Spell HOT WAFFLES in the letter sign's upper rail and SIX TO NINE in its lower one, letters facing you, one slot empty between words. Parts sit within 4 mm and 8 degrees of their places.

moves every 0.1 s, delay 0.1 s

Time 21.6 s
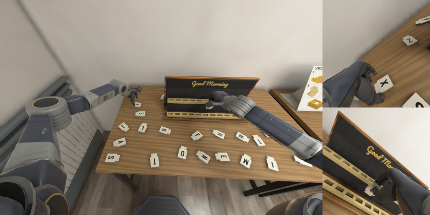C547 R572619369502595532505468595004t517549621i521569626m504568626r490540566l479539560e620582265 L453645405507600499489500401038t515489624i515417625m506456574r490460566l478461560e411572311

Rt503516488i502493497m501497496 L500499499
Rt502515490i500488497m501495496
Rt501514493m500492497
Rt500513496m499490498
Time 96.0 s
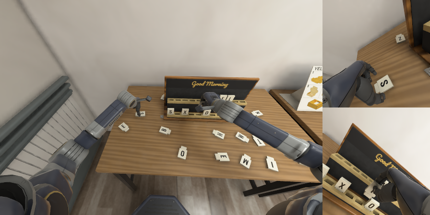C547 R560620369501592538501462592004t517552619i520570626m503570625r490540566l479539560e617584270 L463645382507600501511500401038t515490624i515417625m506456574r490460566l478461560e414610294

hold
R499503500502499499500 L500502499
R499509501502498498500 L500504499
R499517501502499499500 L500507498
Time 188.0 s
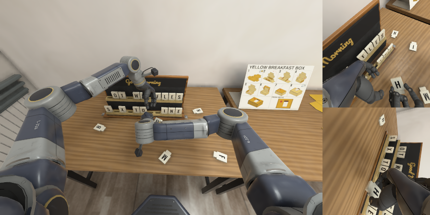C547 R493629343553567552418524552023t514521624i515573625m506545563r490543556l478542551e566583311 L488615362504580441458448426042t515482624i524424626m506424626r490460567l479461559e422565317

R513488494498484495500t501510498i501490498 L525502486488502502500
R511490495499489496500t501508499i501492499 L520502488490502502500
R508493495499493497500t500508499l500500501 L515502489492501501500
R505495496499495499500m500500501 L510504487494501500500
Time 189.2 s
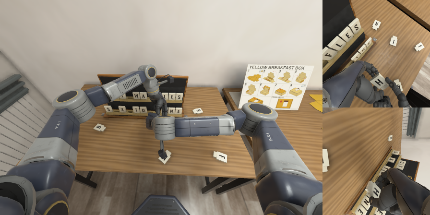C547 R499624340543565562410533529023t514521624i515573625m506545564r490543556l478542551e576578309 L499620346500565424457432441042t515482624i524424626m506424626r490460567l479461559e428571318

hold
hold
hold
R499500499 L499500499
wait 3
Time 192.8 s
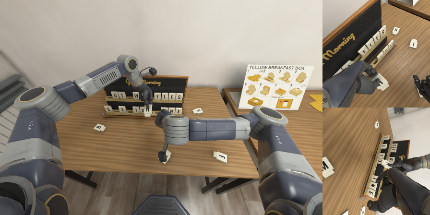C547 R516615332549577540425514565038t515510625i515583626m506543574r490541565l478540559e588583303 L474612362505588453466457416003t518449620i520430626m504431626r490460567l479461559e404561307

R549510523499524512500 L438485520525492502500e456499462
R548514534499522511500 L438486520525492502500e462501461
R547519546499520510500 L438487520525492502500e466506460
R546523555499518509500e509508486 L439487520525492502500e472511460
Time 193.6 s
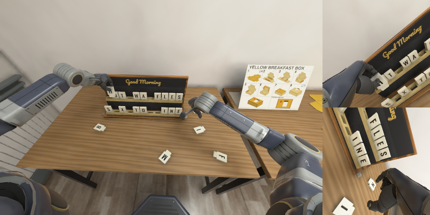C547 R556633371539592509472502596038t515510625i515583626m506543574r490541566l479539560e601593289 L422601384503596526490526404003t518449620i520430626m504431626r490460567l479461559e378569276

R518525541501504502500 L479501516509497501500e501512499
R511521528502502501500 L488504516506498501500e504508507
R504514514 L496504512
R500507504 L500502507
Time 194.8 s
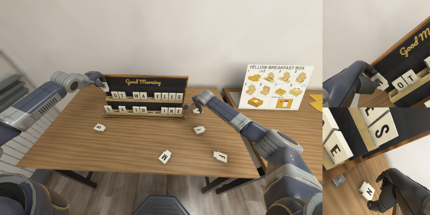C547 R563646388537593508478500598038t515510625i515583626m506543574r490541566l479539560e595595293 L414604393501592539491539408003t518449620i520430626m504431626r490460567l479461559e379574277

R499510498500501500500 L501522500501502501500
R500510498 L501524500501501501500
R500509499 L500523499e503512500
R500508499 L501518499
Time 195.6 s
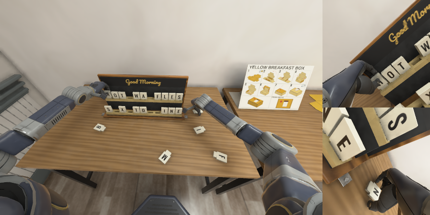C547 R563653388537593508479500598038t515510625i515583626m506543574r490541566l479539560e593598292 L414620394500591541488540409003t518449620i520430626m504431626r490460567l479461559e381584276

hold
hold
Rt500503500i500496500 Lt498500499i501503499m500501499
Rt500511500i500488500 L500499499t499500500i500501500m500501500
L500498499t500501500i500499500m500499500
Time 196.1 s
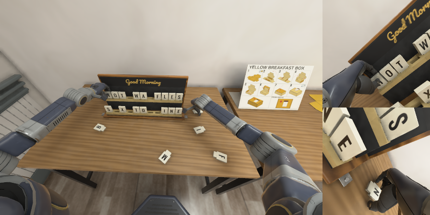C547 R563653388537593508479500598036t514511625i515582626m506543574r490541566l479539560e593598293 L414621394500591541488541409005t518450620i521430626m504430626r490460567l479461559e381584276

Rt501502500i501499500 L500497500t500501500i499498500m500498500
Rt501506499i501492499m500500499r500500499l500500499 L501491500t500502500i499497500m500497500
Rt502513497i502486497m500500497r500500497l500500497 L501484499t500503500i499496500m500496500
Rt502517497i502481496l501500497 L501482498t499522503i501491499m501490499
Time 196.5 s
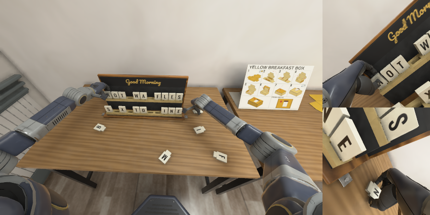C547 R563653388537593508479500598024t514520624i515573625m506543573r490541565l479539559e593598292 L414618394500591541488540409010t518452621i520427626m504427626r490460567l479461559e381583276

Ri502483496m500500497r500500497 L502483498t498525503i503495499m502493499e498487503
Rt501516497i502482496m500500497r500500497l501501498 L506488497498500500500t498521502i503500499m502499499e499488505
R501499499t501514497i502485497m500500497l500500498 L512494495496501499500t499511501i502504500m501504500e501492507
R501491499t501512498i502487498m500500497r500500497l500500498 L521496491493501498500t499506501i501503500e502491509
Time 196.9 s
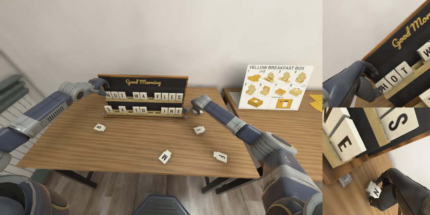C547 R563653388537593508479500598022t514521624i515572625m506543569r490540561l479540556e593598293 L415613393500592539488539409040t516477624i523422625m506421625r490460567l479461559e380578277

R500483498500499500500t501510498i501489498m500500497l500500498 L529497488490500498500e504489513
R495477494501496499500t501507499i501492499m500500497r500501497l500501498 L538497485486500497500e507486519
R489474488502492497500m500500497l500501498 L544497482483500496500e511483525
R481476481502486494500m500501498 L551496479481500496500e515482529
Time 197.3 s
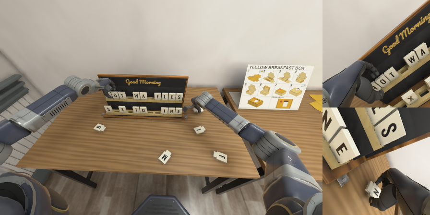C547 R561645386538592510475499597023t515520624i515573626m506543565r490541558l479540553e596595292 L429612387504598522489522403042t515481625i523424625m506424625r490460567l479461559e383572284

R474479474503480492500r500501499l500501499e513492493 L556496477480501496500e520483533
R466479466504474490500i500491498e514490492 L558497476478501496500e524485536
R461477460504470488500t501510499i501489498m500501499r499501499e513488494 L558498476478500495500e529488535
R458477457504468487500t500512498i501487497r499501499e511486497 L558498476478500495500e533492534
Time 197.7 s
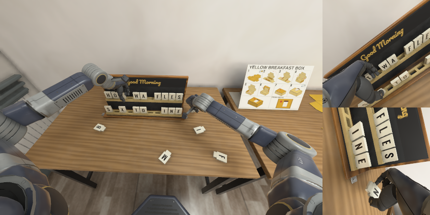C547 R548635374543585529444500583023t515520624i515572625m506544564r490542557l478541552e602591288 L454611375511599490489491401042t515481625i523424625m506424625r490460567l479461559e393565298

R457478457505468487500t501514497i502486497e508483501 L558498477478501495500e537495532
R457480457505467487500t501516497i502485497e505479505 L558498477479501495500e540498530
R458481458504467487500t501517496i502483496e502475509 L556499477479500496500e541500527
R459483459504468488500l500501499e498474512 L552499478480500496500e540502523
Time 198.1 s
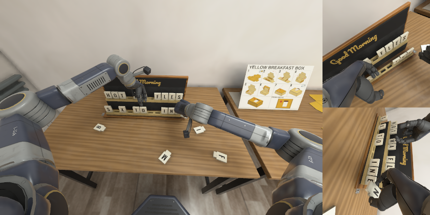C547 R528625357538573557412511546023t515520624i515572625m506545563r490543556l478541552e605582290 L480610364517589458486460409042t515481625i523424625m506424625r490460567l479461559e410564312

R462485462504470488500e494475514 L547499480483500496500e538505518
R467488468504475490500e492478514 L538500483486500497500e532506513
R474491475503481493500 L530501484489500497500e526504510
R483494483501487495500t500514497i502485497 L523503484492501498500
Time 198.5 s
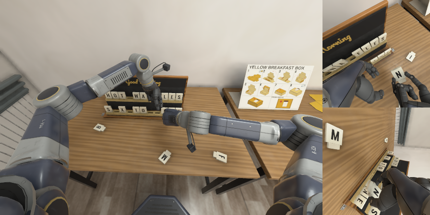C547 R512619342522564574403525507023t515520624i515572625m506545563r490543556l478542551e602572295 L500610355521575437484439422042t515481625i523424625m506424625r490460567l479461559e424566317

R490496489501492497500t500512498i502487497 L516505483495500499500
R495498495501496499500t500507499i502493499 L509506483497500499500
L505507484499500499500
Rl501499501 L502506488
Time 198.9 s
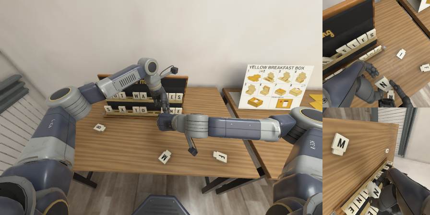C547 R508618339516562577404528497024t514520624i516572625m506545563r490543556l478542551e601570296 L506612347522569431482434427042t515481625i523424625m506424625r490460567l479461559e425569318

L500503492
L500501496
hold
hold
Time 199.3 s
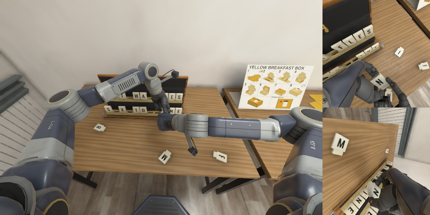C547 R508618339516562577404528497024t514520624i516572626m506545563r490543556l478541551e601570296 L507614345523569432482434427042t515481625i523424625m506424625r490460567l479461559e424570317

hold
Lt502485500i498510500m498508500
Lt503476498
Lt503475497
Lt502481496i499504500
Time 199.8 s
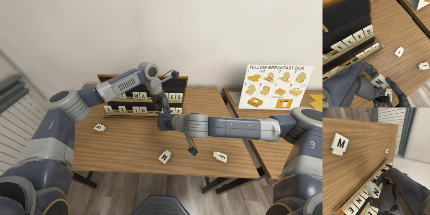C547 R508618339516562577404528498024t514520624i516572626m506545563r490543556l478541551e601570296 L507614345523569432482434427017t517464624i522432626m504431626r490460567l479461559e424570317

Li499504499m500501500
Lt501491497i499505499
Lt501488494i499506498m500502499
Lt501485492i499507498m500503499
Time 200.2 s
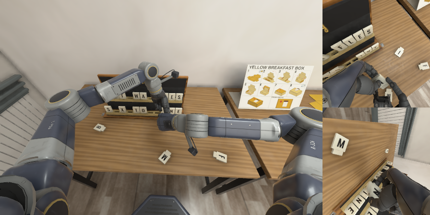C547 R508618339516562577404528498024t514520624i516572626m506545563r490543556l478541551e601570296 L507614345523569432482434427006t518453622i521433626m504431626r490460567l479461559e424570317

Lt501483490i500509497m500504498
Rt502508499i500492499m500500501 Lt501482489i501511497m500506498
Lt501481488i501513496m501508497
hold
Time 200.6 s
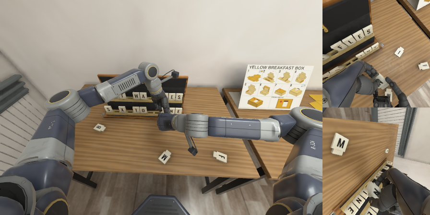C547 R508618339516562577404528497024t514520624i515572626m506545563r490543556l478541551e601570296 L507614345522569432482434427004t518450620i521431626m504431625r490460567l479461559e424570317

Rt502506499i500494499
R500499498t500502500i500498500
Rt500499500i500501500 L499498499
R499498499t500498500i501502500 L499497499
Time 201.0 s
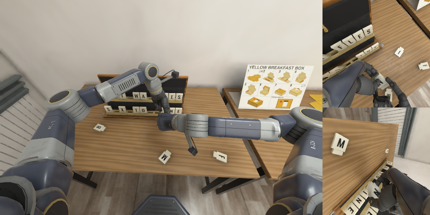C547 R508618339516562577404528497025t513519624i515573626m506545564r490543556l478541551e601570296 L507614345522569432482434427004t518450620i522432625m505431625r490460567l479461559e424570317

R499497499t501497500i501503500
R499495497t500496500i500504500 L499496502
R498492495t501492500i500509500m500499504r500499502l500499502 L499495505
R497489494t501494500m500498507r500498506l501498506 L498494509
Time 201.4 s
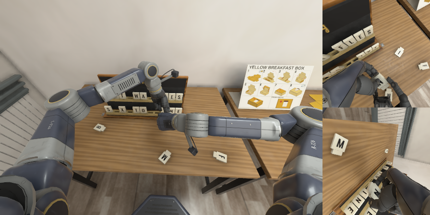C547 R508616338516562577404528497031t514515624i515577626m506545564r490543556l478541552e600569297 L506613346523569432482434427003t518449619i522431625m505431625r490460567l479461559e425569318

R497487492500501500500m500499507r500500505 L497494511
R501490491500504501500m500500506r500500502l500500502 L497495510501500500500
R506494492500507502500r500500502l500500502 L496498507502500500500
R512500492500512504500 L495500506504500501500
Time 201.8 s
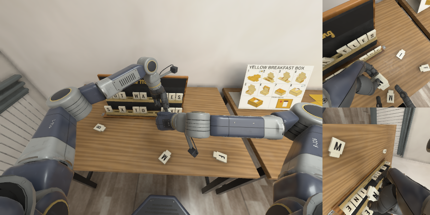C547 R508612335519562576404527501038t515510624i515584626m506544573r490541562l478540557e600568297 L505611350522570432482435426003t518449619i522431625m505431625r490460567l479461559e426568318

R518505491500518506500m500500501r500500502l501499502 L494502508506500502500e497496499
R525508490499524507500r500500502 L492503509508499502500e493494498
R531510488499528509500l500500501 L490503510510499502500
R536512486500532510500e506528486 L490502511513499503500
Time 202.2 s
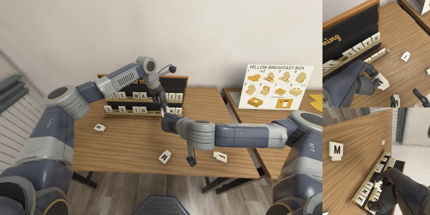C547 R518614331534566567406518530039t515510624i515584626m506544574r490541564l479539559e602578293 L502612355521577440485442420003t518449619i522431625m505431625r490460567l479461559e423565317

R539514485500536511500r500499501e505527486 L490503511516499503500
R541516485499537512500e503530481 L490503510518499504500
R542516486499537512500e506531476 L491503508520499504500
R543517486499537511500e506528474 L492502507522499505500
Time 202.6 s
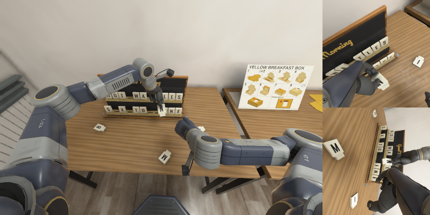C547 R536621324551575542434503575039t515510624i515584626m506544574r490540566l478539559e605591284 L498614361517591462488463408003t518449619i522431625m505431625r490460567l479461559e417563315

R544519486499538511500e507526470 L493502506524499506500
R544520486499538511500 L494502504525499506500
R543520486499537511500 L494502503526499505500
R540519487499533510500 L496502502525499505500
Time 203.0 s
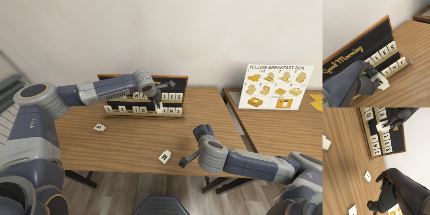C547 R555630317552585511486496599039t515510624i515584626m506544574r490540566l478539559e609602268 L494616365509600498491499400003t518449619i522431625m505431625r490460567l479461559e412560313

R537518488499530509500 L497503501523499505500
R531518490499525508500e503510468 L498503503520499505500e504505502
R524517492499520506500 L499504506516499504500
R517517494499514504500 L499506510511499502500t496499501i498505500m499503500
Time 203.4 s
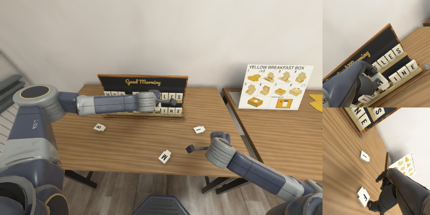C547 R570638311539591490529498596039t515510624i515584626m506544574r490540566l478539559e610608253 L493617368502595531492531405003t518449619i522431625m505431625r490460567l479461559e413563314

R511516496500509503500 L499507512507500501500i498508500m499505500
R505511497500505501500 L499506510t495498501i498510499m499506499
R501506498 L500503506t497493498i499512497m500508498
R500503499 L500501503t499487495i500510497m500507497
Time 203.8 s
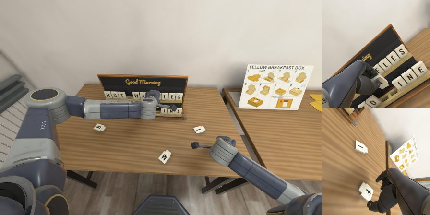C547 R574645310534593485540500591039t515510624i515584626m506544574r490540566l478539559e610609249 L493620373501592539491539408006t514455623i520435626m503433626r490460567l479461559e414566314

Lt501481491i502506498m501506497
hold
hold
R499505499 L500502503490494500500i500500499m501501499e510494505
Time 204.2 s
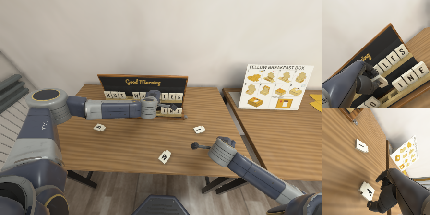C547 R574645310535593485540500592039t515510624i515584626m506544574r490540566l478539559e610609248 L493620374501592539491539408005t515452622i521433626m504432626r490460567l479461559e414566314

R499511499 L501506506481490499500i499501498m501502499
R500514499 L503511505482491498500m501505498
R500514499 L502516503488494499500i499509497m501510497e513504505
R499511499 L500518501494497500500i500512497m500513496e509506503
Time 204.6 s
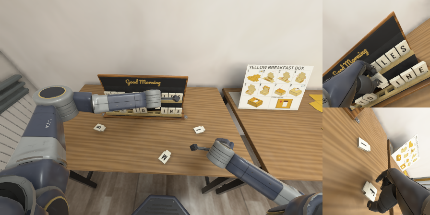C547 R574650310535593485540500592039t515510624i515584626m506544574r490540566l478539559e609610247 L494625376499599516503516401005t515448620i521428625m504428626r490460567l479461559e421565317

R499508498 L499517499e504508501
L500510498
L500503499
R500501499t500504500i500496500
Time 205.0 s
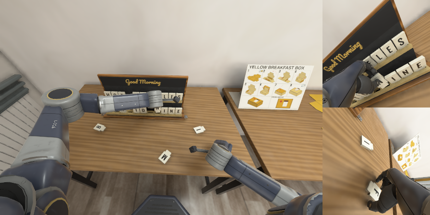C547 R574653310535593485540500592039t515510624i515584626m506544574r490540566l478539559e610610246 L494630376499599513505513401004t516449621i521430625m504430626r490460567l479461559e423567317

Rt501511499i501489499m500500497r500500498l501500498
Rt501517498i501483498r500500497 L499499499502501500500
Rt501512499m500500497r500500497l501501497 L498501498507507502500
Rt501508499m500500497r500500497 L497504496512512504500
